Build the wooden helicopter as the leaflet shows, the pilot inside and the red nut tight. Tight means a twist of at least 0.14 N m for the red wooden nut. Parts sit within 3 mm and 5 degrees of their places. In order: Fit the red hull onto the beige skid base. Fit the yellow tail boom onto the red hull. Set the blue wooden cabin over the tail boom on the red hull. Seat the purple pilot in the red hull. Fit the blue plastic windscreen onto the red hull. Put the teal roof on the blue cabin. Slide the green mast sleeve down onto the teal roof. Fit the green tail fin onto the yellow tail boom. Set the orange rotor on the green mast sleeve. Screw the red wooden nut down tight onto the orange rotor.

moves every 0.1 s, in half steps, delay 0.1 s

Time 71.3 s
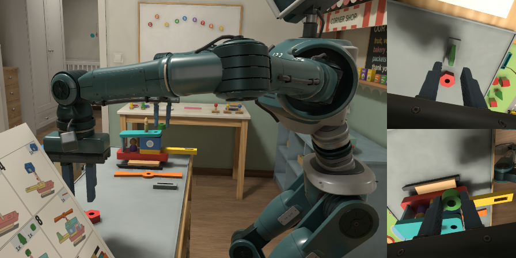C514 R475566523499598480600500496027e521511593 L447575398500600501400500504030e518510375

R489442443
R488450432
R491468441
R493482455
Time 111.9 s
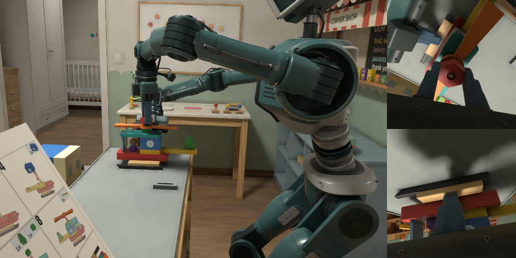C514 R464589517496575434600500495000e526535597 L465560507499600501521501402034e494497438

L500502503503616500500e497510498
L500502503503618500500
L500502503501618498500
L500502503501618498500
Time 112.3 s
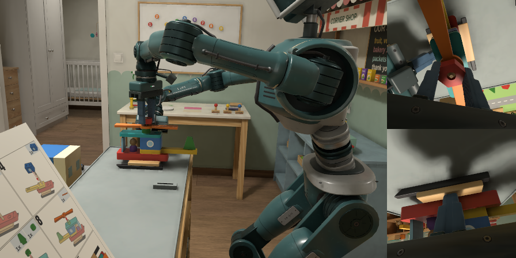C514 R464589517496575434600500495000e526535597 L465560507500600501439500420034e493500437

L500502503502618497500
L502504501502616497500
L502504501502618497500
L503502502502618497500
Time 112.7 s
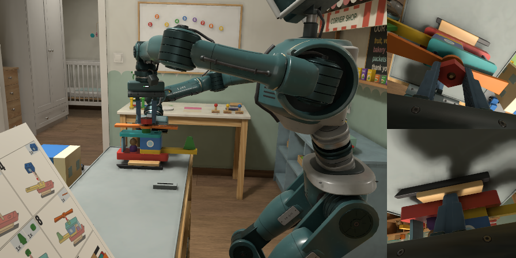C514 R464589517496575434600500495000e526535597 L465560507500600500400500495034e493503437

L503502502502618497500
L503502502501616496500
L503502502501618496500
L503502502501618496500e500504503
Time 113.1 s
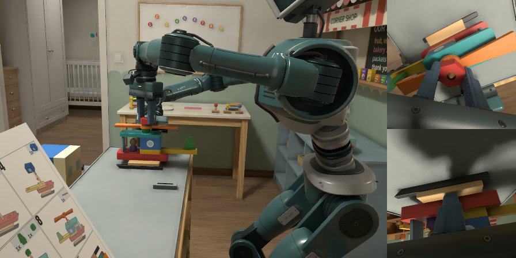C514 R464589517496575434600500495000e526535597 L464561507500600499432500574034e492506437

L504504501501616496500
L504502501500616497500
L504502501500618497500
L504502501500618497500
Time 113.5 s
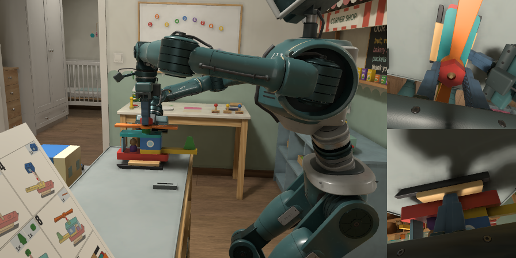C514 R464589517496575434600500495000e526535597 L464561507499600499512501599034e492507437

L503502500500618497500
L503502500500582497500
L503502500498534499500
L503502500498508499500
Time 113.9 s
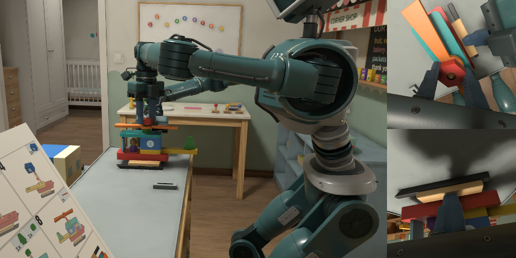C514 R464589517496575434600500495000e526535597 L464561507499600499573501569034e492509437

hold
L500500500500500500500
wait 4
L500500500500500500500
hold
hold
hold
L500500500500500500514
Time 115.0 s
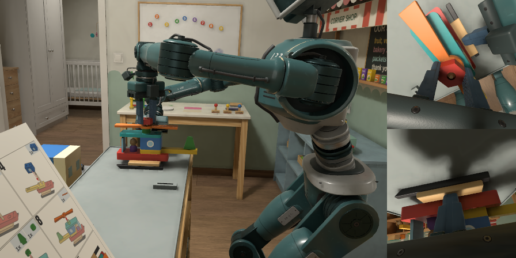C514 R464589517496575434600500495000e526535597 L464561507499600499574501567034e492509437

hold
hold
hold
L498502499498482499500
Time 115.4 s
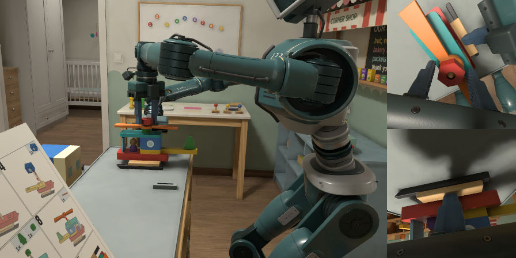C514 R464589517496575434600500495000e526535597 L465561507499600499574501567048e492509437

L500502500497436498500
L502502501498398499500
L502502501500384500500
L500502500500384500500
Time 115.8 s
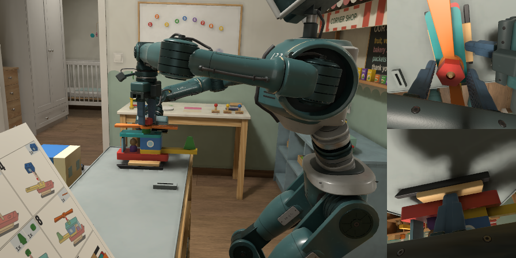C514 R464589517496575434600500495000e526535597 L465561507500600498530502595048e492508438

L500500500500384500500
L500500500500382500500
L500502500500382500500
L497502500498382499500
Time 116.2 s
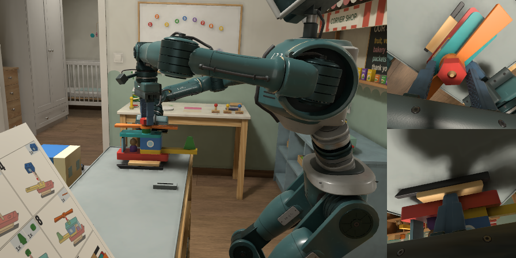C514 R464589517496575434600500495000e526535597 L465561507501600500447501584048e492508437

L497500500498382499500
L499500502500384500500e502484497
L500500500499382502500
L500500500497382500500
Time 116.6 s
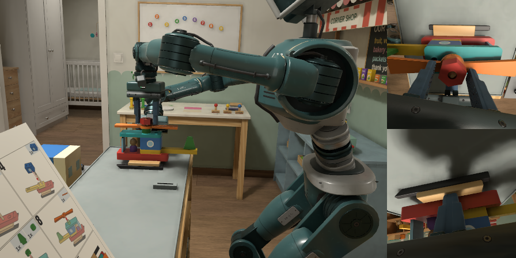C514 R464589517496575434600500495000e526535597 L465561507501600501403501524048e492506437

L499500502500384500500
L497500500500384500500
L498502499500384500500
L500502500498382499500
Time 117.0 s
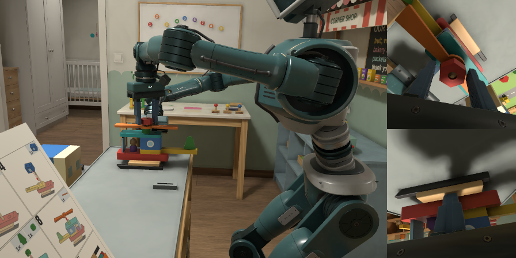C514 R464589517496575434600500495000e526535597 L465561507500600501427501432048e493503437

L499500502498384499500
L499500502499382502500
L498502499499382502500
L498500499500384500500e505480504
